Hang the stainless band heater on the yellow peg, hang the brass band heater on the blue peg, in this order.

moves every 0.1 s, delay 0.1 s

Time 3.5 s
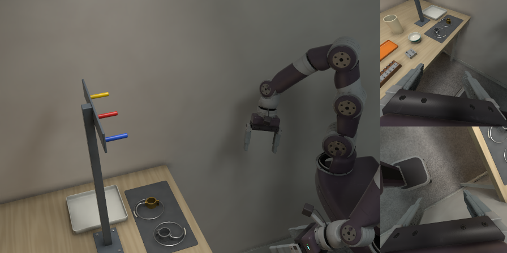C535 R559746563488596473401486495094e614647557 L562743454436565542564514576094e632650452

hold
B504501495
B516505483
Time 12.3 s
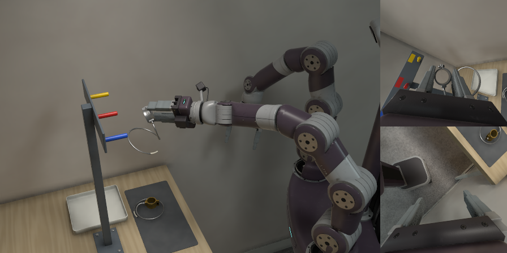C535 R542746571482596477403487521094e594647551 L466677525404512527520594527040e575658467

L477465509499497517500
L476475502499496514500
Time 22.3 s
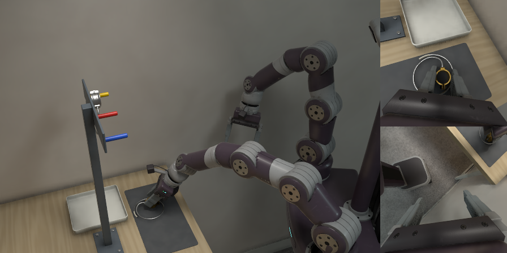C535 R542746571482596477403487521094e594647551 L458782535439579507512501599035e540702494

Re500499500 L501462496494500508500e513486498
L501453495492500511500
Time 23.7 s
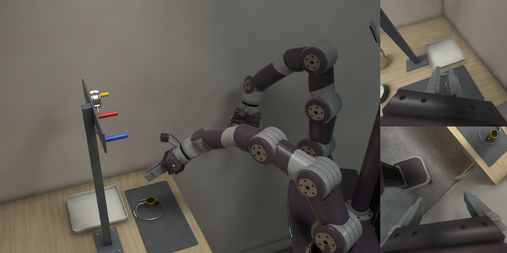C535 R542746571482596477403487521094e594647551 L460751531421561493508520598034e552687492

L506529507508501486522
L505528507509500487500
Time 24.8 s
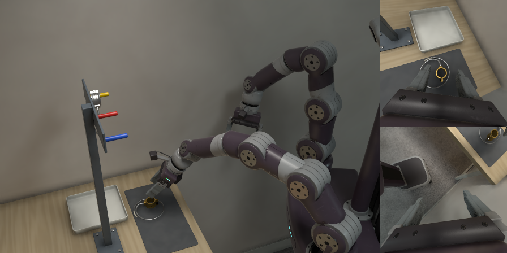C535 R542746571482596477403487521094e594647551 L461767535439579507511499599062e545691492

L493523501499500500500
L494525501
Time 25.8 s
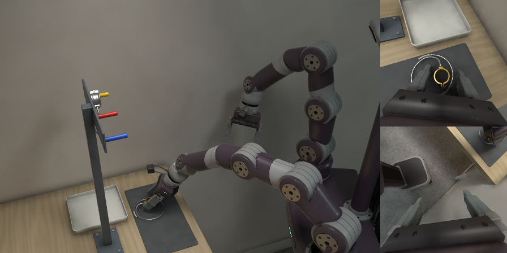C535 R542746571482596477403487521094e594647551 L458783535439579507512501599062e541703494

L501498499500500500460
L501499499500500500460
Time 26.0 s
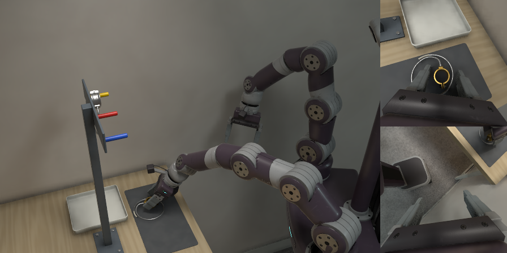C535 R542746571482596477403487521094e594647551 L458783535439579506512501599042e541703494

L501499499500500500490
L501499499500500500490
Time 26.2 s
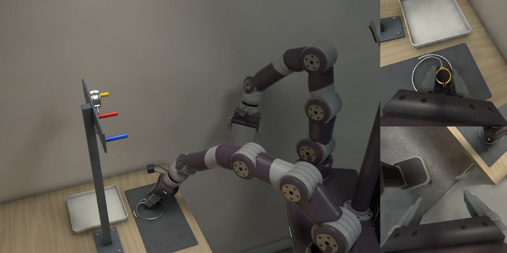C535 R542746571482596477403487521094e594647551 L458783535439579506512501599035e541703494

L501499499500500500490
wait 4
L500488499499500502500
L500476498497500505500
L500462496494500508500
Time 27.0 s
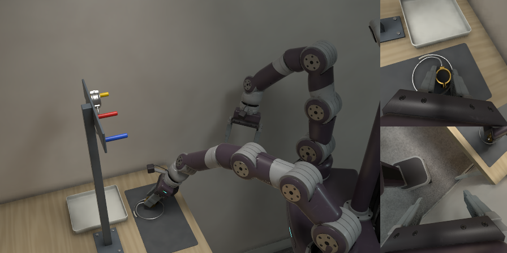C535 R541746571482596477403487521094e594647551 L457780535437578506512502599035e542701494

L501454494492499510500
L502447493491499512500
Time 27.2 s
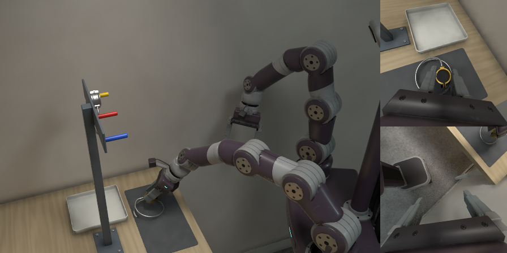C535 R542746571482596477403487521094e594647551 L457772534433574502511508599035e545696494

L503443491491499514500
L504442488491499515500
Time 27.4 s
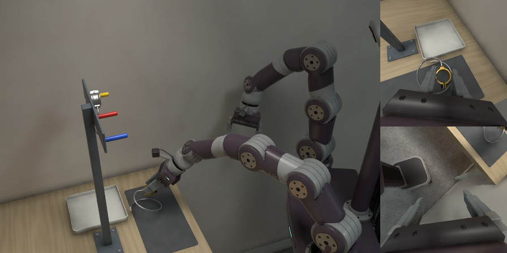C535 R542746571482596477403487521094e594647551 L458764533428569498510513599035e547694494

L506443485492498516500
L507444484492498517500
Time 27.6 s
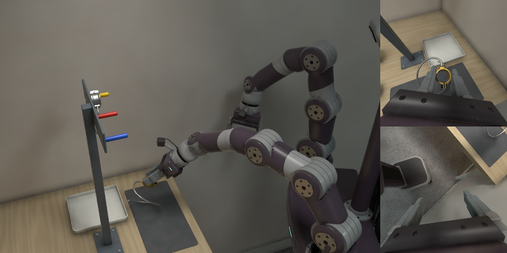C535 R542746571482596477403487521094e594647551 L459749531419559493507522597035e553686491

L508444483493498517500
L510444481493498517500
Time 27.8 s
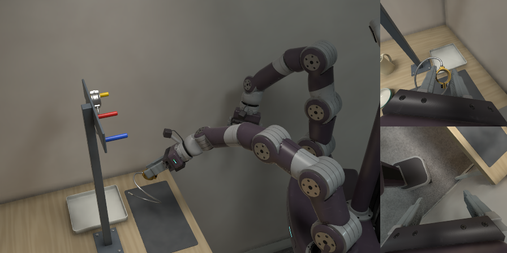C535 R542746571482596477403487521094e594647551 L460737527413548489503528596035e558681489

L511445478494499517500
L512446476495499518500
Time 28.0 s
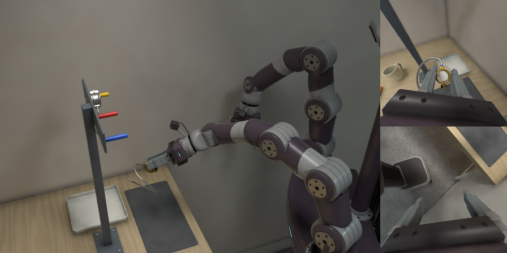C535 R542746571482596477403487521094e594647551 L462729525409540487500531595035e560679487

L513447474495499519500
Re500500501 L514448473496500519500e522490477
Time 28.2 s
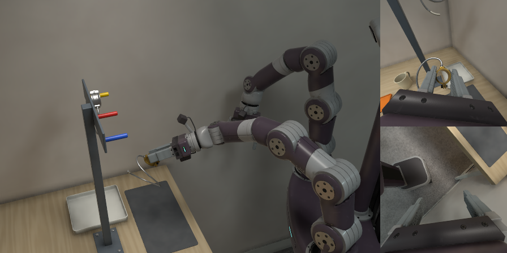C535 R542746571482596477403487521094e594647551 L464718520405528486496535594035e564675483

L515450471497500519500
L515451469498500519500
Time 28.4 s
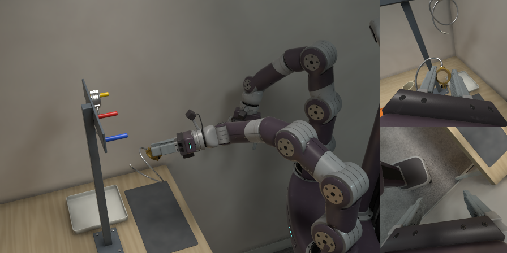C535 R542746571482596477403487521094e594647551 L468705514402511485490537592035e571672475

Re500501500 L515452468498500520500e516483478
Re500501500 L514454467498500520500e513479480
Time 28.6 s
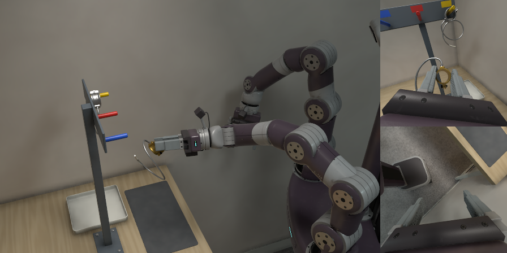C535 R542746571482596477403487521094e594647551 L471695507401497486486537592035e575669470

Re500501500 L514456466499500519500e511479481
Re500501500 L512457464500500519500e509481482
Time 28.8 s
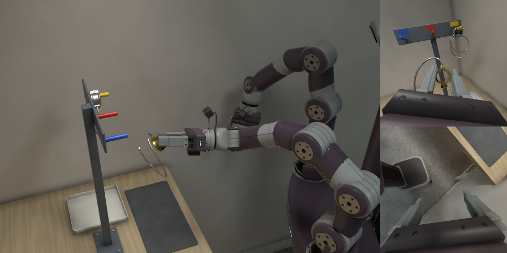C535 R542746571482596477403487521094e594647551 L474686501402484486481536591035e578664466

Re500501500 L511459462500500520500e506483485
Re500501500 L507461461499499520500e501486488
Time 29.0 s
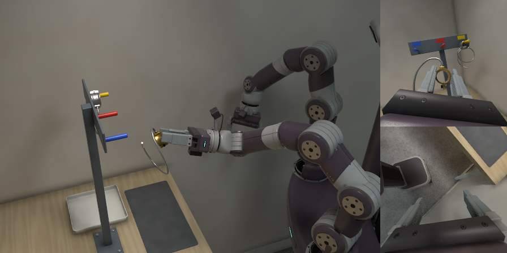C535 R542746571482596477403487521094e594647551 L476679495404474487478534591035e579662464

Re500501500 L502463461499498519500e495488492
Re500501500 L494470467500498517500e487492497
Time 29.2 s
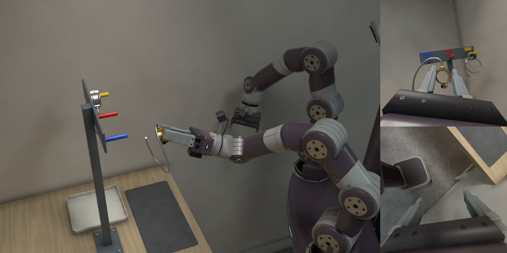C535 R542746571482596477403487521094e594648551 L478671487409461487474532591035e580659461

Re500501500 L488477473500498515500e481496500
L488485482500498511500
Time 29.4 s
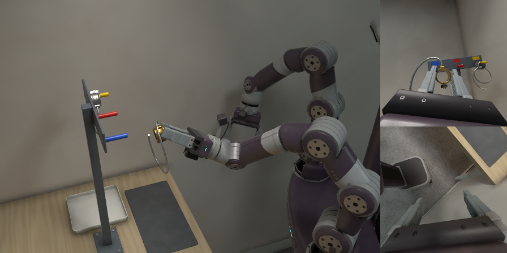C535 R542746571482596477403487521094e594648551 L477664479416448486468528591035e575657460

L490492489499498507500
L496496494
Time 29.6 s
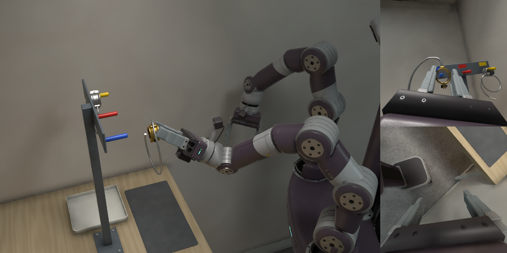C535 R542746571482596477403487521094e594648551 L475662476419443486465526590035e574657460

L500498498500500501500
hold
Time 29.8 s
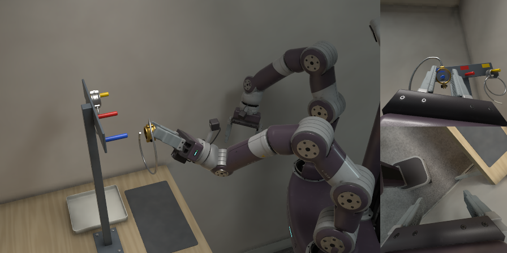C535 R541746571482596477403487521094e594648551 L473661475421441485464526590035e572658461

hold
hold
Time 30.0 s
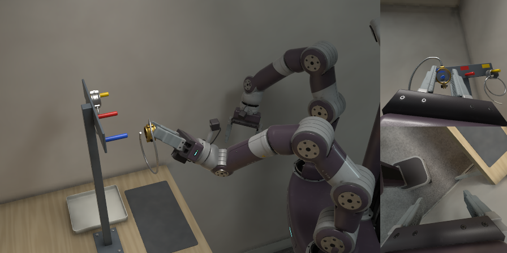C535 R542746571482596477403487521094e594648551 L473661475421441485464525590035e572658461

hold
hold
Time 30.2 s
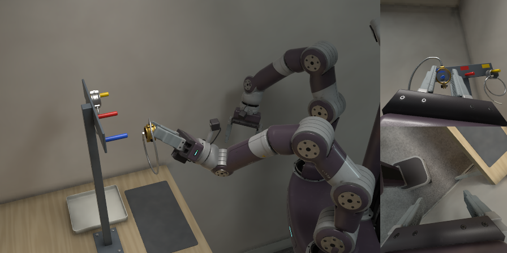C535 R542746571482596477403487521094e594648551 L473661475421441485464525590035e572658461

hold
hold
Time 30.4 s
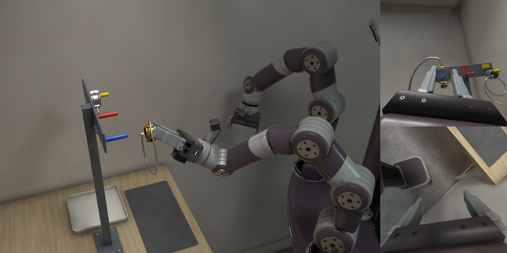C535 R542746571482596477403487521094e594648551 L473661475421441485464526590035e572658461

hold
hold
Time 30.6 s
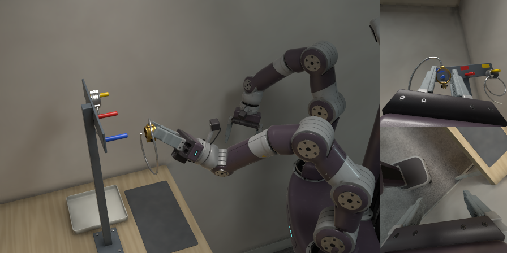C535 R542746571482596477403487521094e594648551 L473661475421441485464526590035e572658461

hold
hold
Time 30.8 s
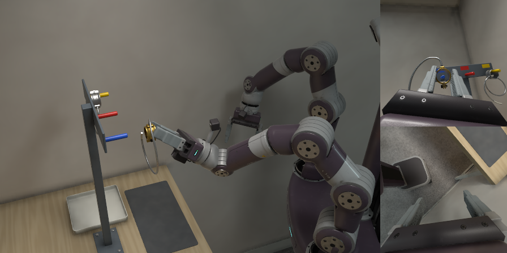C535 R542746571482596477403487521094e594648551 L473661475421441485464526590035e572658461

L493498499
L485498498
L479498496
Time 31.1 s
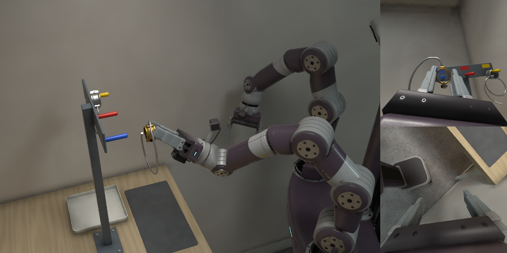C535 R542746571482596477403487521094e594648551 L471660475421440485464525590035e569659461

L477499495
L477499493
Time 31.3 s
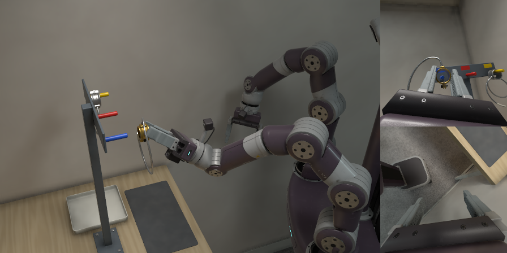C535 R542746571482596477403487521094e594648551 L468660475421440485464525590035e568659461

L477499491
L477500490
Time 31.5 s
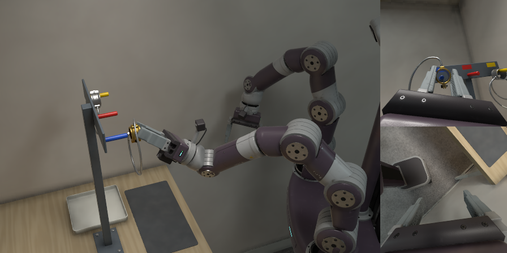C535 R542746571482596477403487521094e594648551 L463660473421440485464525590035e564660462

L477501490
L481501492
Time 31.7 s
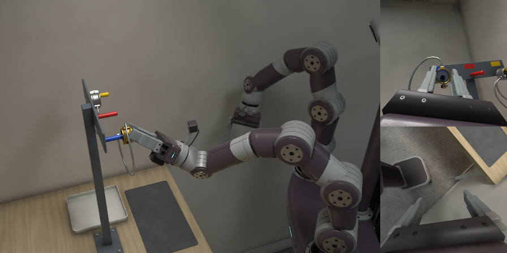C535 R542746571482596477403487521094e594648551 L458660471421440485464526590035e561662461

L486502494
L492504496
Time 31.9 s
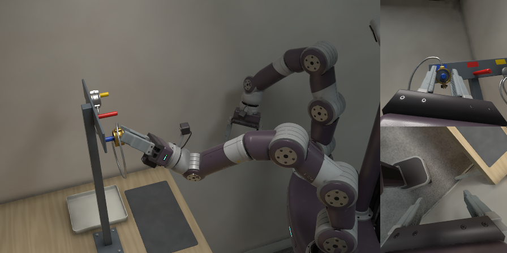C535 R541746571482596477403487521094e594648551 L452660469421440485464525590035e556664461

L498505498
L500503499
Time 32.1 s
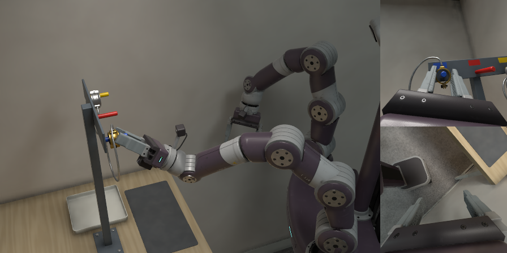C535 R541746571482596477403487521094e594648551 L451661469421441485464526590035e556664461

L501501499
hold
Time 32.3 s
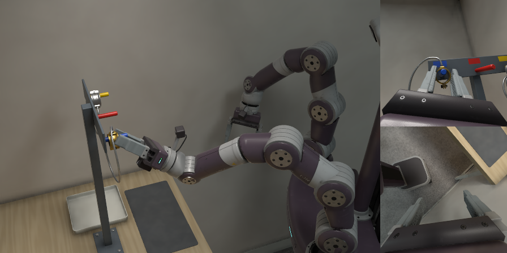C535 R542746571482596477403487521094e594648551 L450662469421441485464526590035e555665461

hold
hold
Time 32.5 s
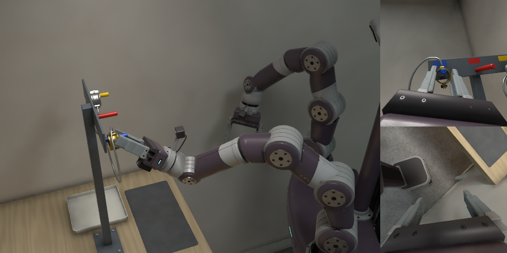C535 R542746571482596477403487521094e594648551 L450662468421441485464526590035e555665461

L501499499500500500527
hold
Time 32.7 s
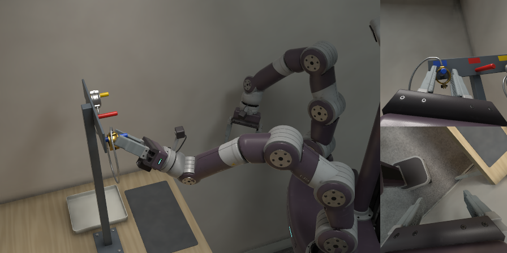C535 R541746571482596477403487521094e594648551 L450662468421441485464526590035e555665461

hold
hold
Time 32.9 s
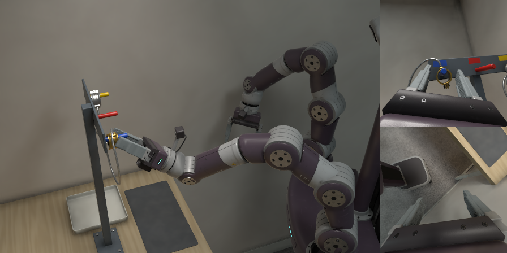C535 R542746571482596477403487521094e594648551 L450662468421441485464526590062e555665461

L502499500
L508499502
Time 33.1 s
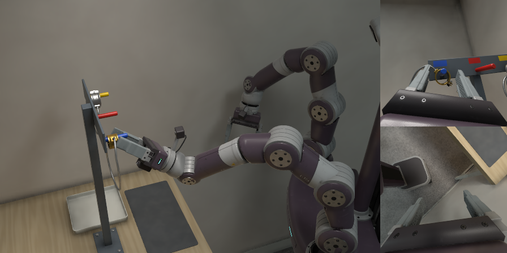C535 R542746571482596477403487521094e594648551 L450662468421441485464526590062e555665461

L517499505
L528499509
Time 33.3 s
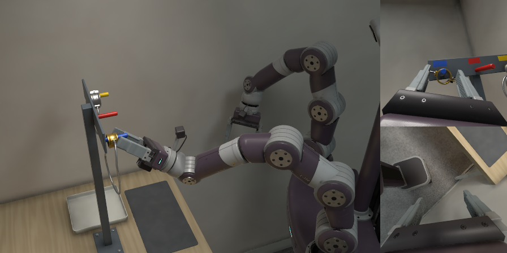C535 R541746571482596477403487521094e594648551 L451663469421441485464526590062e556665461

L538498513
L543498515
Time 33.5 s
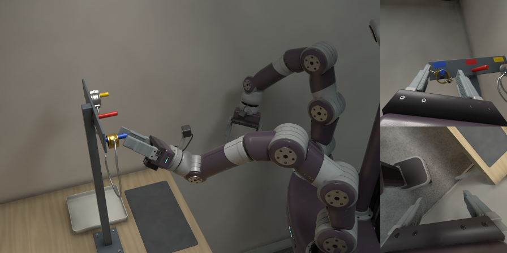C535 R542746571482596477403487521094e594648551 L458663471421441485464526590062e562662462

L544498515
L539499513
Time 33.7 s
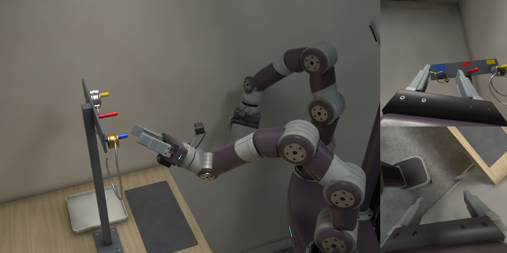C535 R542746571482596477403487521094e594648551 L465663474421441485464526590062e566660462

L532498510500500501500
L520498506
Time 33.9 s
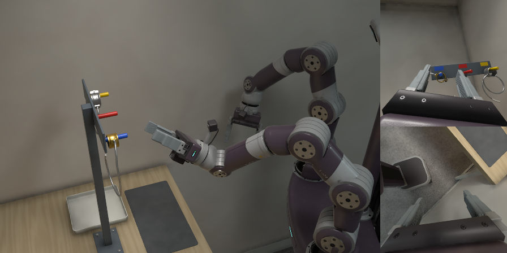C535 R542746571482596477403487521094e594648551 L475663478421441485464526590062e573658462

L509498502
hold
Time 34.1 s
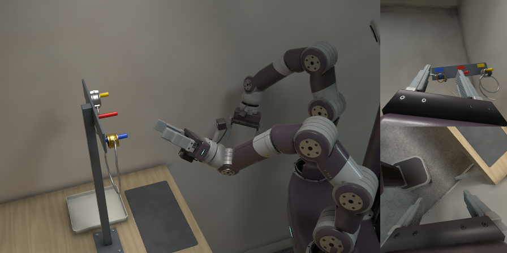C535 R542746571482596477403487521094e594648551 L479662479421441485464526590062e574658461

hold
hold
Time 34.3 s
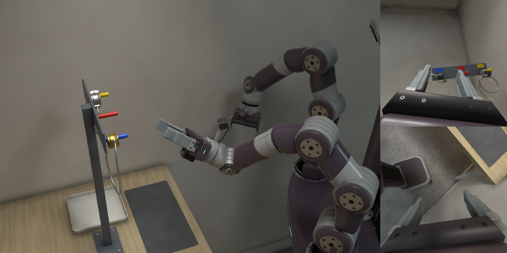C535 R542746571482596477403487521094e594648551 L479662479421441485464526590062e574658461

hold
hold
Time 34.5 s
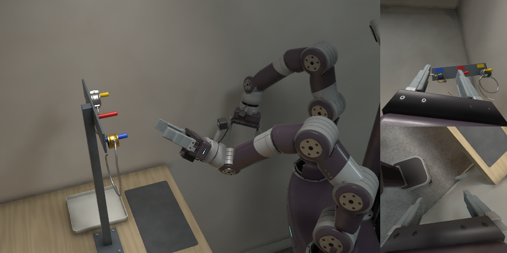C535 R542746571482596477403487521094e594648551 L479662479421441485464526590062e574658461

hold
hold
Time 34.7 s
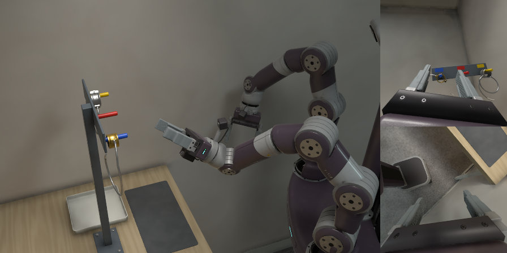C535 R542746571482596477403487521094e594648551 L479662479421440485464526590062e574658461

hold
hold
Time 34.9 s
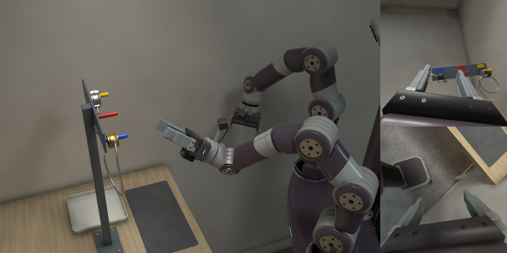C535 R542746571482596477403487521094e594648551 L479662479421440485464526590062e574658461

hold
hold
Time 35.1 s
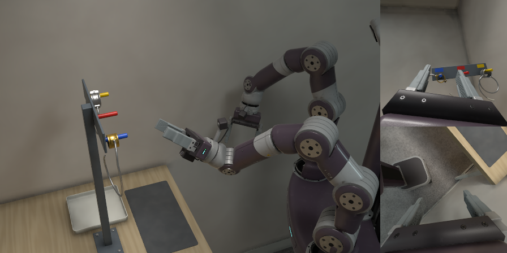C535 R542746571482596477403487521094e594648551 L479662479421440485464526590062e574658461

hold
hold
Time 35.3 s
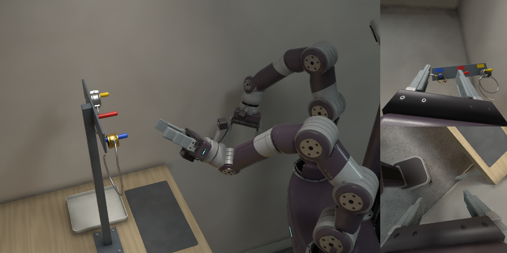C535 R542746571482596477403487521094e594648551 L479662479421440485464526590062e574658461

hold
hold
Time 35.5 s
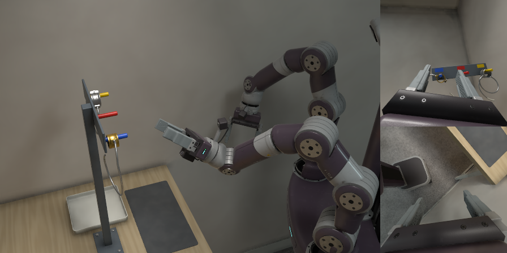C535 R542746571482596477403487521094e594648551 L479662479421440485464526590062e574658461

hold
hold
